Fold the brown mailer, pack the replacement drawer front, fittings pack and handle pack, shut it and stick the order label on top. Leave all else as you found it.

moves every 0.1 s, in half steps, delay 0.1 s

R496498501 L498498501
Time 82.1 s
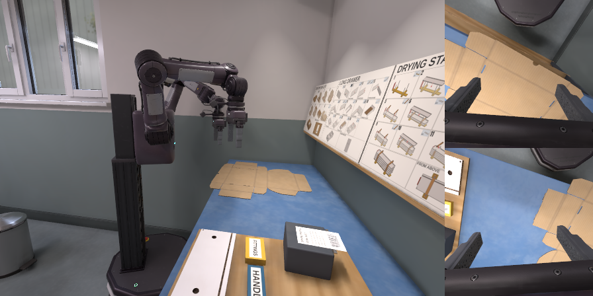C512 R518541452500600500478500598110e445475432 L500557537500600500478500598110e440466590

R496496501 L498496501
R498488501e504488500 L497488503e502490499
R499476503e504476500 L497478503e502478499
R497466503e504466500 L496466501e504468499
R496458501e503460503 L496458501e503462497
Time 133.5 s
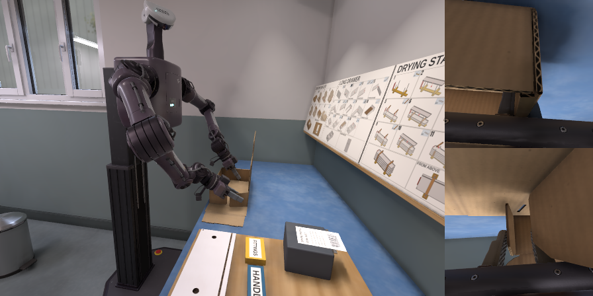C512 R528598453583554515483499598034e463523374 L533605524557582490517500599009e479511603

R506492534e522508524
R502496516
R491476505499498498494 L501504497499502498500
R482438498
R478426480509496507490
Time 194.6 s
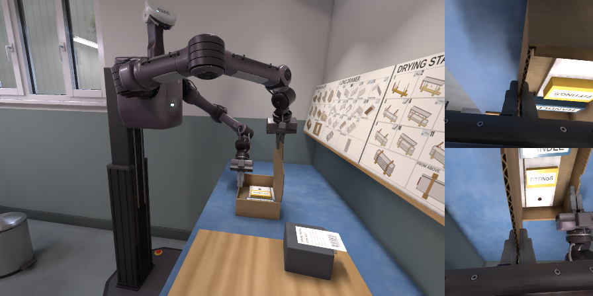C512 R566546461512590541401506516002e493472393 L529599480491582443599500484003e499520581

hold
R494498500495500470500
R492500501491500441500e458508432
R489502500489500431500
R496504500489500429500
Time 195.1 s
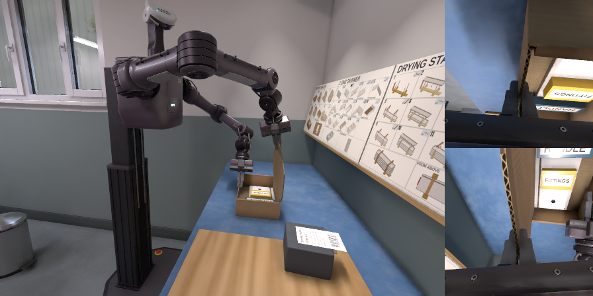C512 R565546461536586537407532515002e488473385 L529599480491582443599500484003e499520581

R500506500490500427500
R501508502491500429500e475540467
R501508502492500437500e481544477
R503508501493500447500e486556484
R503508501493500452500e490568495
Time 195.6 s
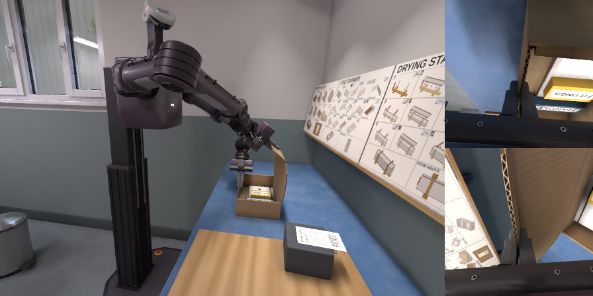C512 R565548461580552531443582509002e479482374 L529599480491582444599500485003e499520581

R503508501493500453500e500572506
R504510500493500453500e507574519
R506510500493502453500e512584532
R508514499492502445500e519592551
R508516499491500435500e517606568
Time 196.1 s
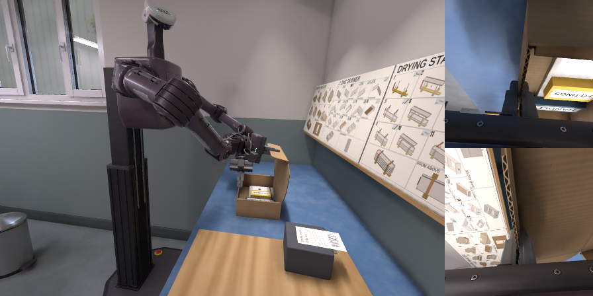C512 R566550461595514528484599502002e479501376 L529599480492582444599500485003e499520581

R511516500489500431500e497620573
R509514501491502441500e480610567 L498500501500502500527
R498504501498502490500e480538510
R485492501506502538500 L496498501
R480486503510500562500 L496498500
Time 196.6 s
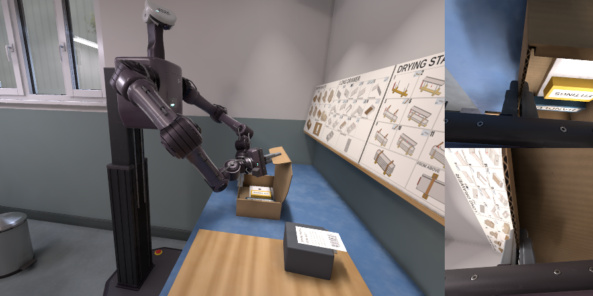C512 R567553461594482528520598497002e477524388 L529599480492582443599499485003e499520581

R481486505512498566513 L497496499
R485488506509498559500e487422447 L501482508
R489490504507498547500e491436465 L503464520
R491492505506498540528e491454476 L504454528
R492488503506500534500 L506448538
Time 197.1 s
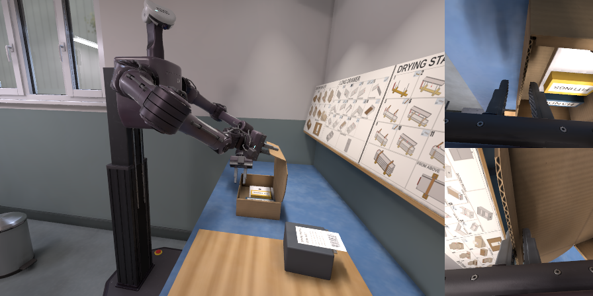C512 R563550461590532528465594505018e473505372 L529594482491582443599500484030e499518583

R491490499504500528508 L508444550498500501505
R470482488503500518500 L517446562494500502500
R439466474501500508503 L523456568492500501507
R425460453503496509500 L530464570490500502500e478466534
R433468435509492518500 L534470568490500502506e486470525
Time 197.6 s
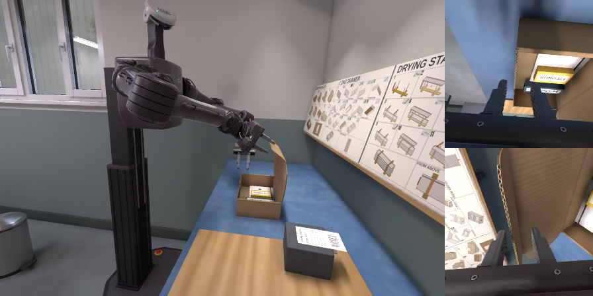C512 R554544458583547530448585508036e467499366 L534580498491579440599500484037e493509594

R457480418512490526500 L543470563492500501500
R478492406514488531503 L549468558492500501500
R493496400516488532500 L557464551490500502500
R499498398516488532500 L560460546490500502500
R504504402521488539500 L560458542490500502500
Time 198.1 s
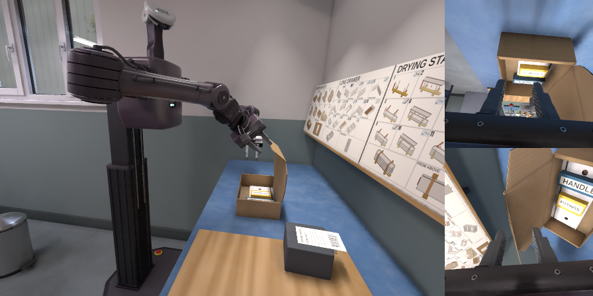C512 R546540434565562544428568512039e444489356 L548571515490573433599500485040e491503599

R512514410526488548500e525490505 L563458537490500502500
R522528426530490553500e567496514 L566460529492500501500
R532546441530492553500e593500527 L567464520492500501500e552482457
R535554455528494547500e608498539 L564470506492500503500e554472450
R534552466523494540500e613490552 L559474491494500500500e557466447
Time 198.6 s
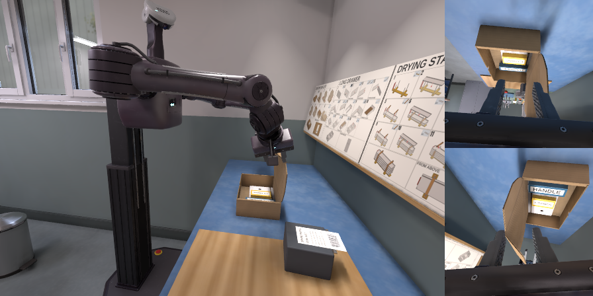C512 R552548413529569566404524517039e453488358 L566561523488567426599500485040e500499592

R532550471520496535500e616490566 L551478481496500500500e552472440
R522532479513498523500e588494559 L534484483e540482451
R509510490505500509500e543500531 L512492491
Re514500510 L497496499
hold
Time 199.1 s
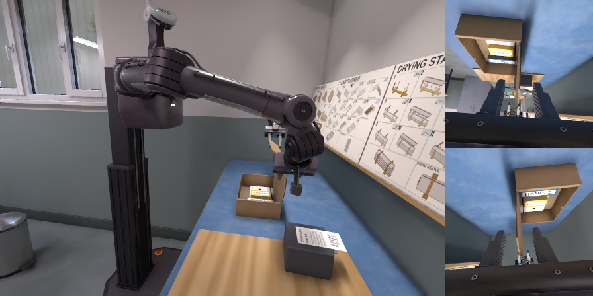C512 R559557407512564576401500516039e475486370 L577557519488564425599500484040e510493581

hold
hold
hold
hold
R497500503 L494502500
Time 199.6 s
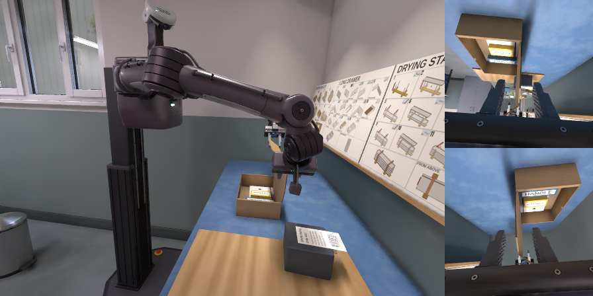C512 R559557407512564576401500516039e474485370 L577557519488565425599500484040e510493581

hold
hold
R498498501
hold
R498500505498500501500 L496500495
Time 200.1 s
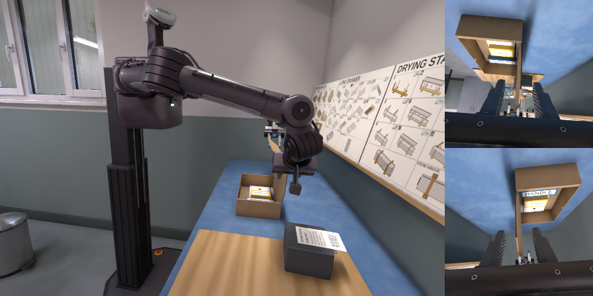C512 R559558407512564576401500516039e475486370 L576557519488565424599500484040e510493581

R499508526493502498500 L490510478508500497500
R501518544489502498497 L485520461513500495495
R501524549487502500500 L485522454511498496500
R505526549490502502500 L490526455509498497490
R507530547492502501491 L492530456508500497500
